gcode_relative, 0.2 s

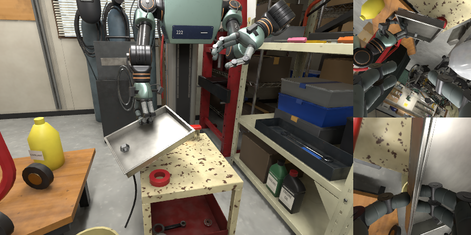R 577 -307 135, 15 -3 -99, 90 42 12, 0, tips 0 -11 130, 12 6 131, -12 6 132. L 637 -49 361, 10 -83 -55, 80 40 -45, 45, tips 0 32 145, 12 -30 147, -12 -30 147. Camera 1232 -324 412, -91 20 -37, 21 98 1

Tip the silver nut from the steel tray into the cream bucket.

T1 G91 G1 X4.7 Y-11.2 Z4.0 A0.7 B2.1 C-7.9 S0.0
T2 G91 G1 X0.0 Y0.0 Z0.0 A0.0 B0.0 C0.0 S45.1
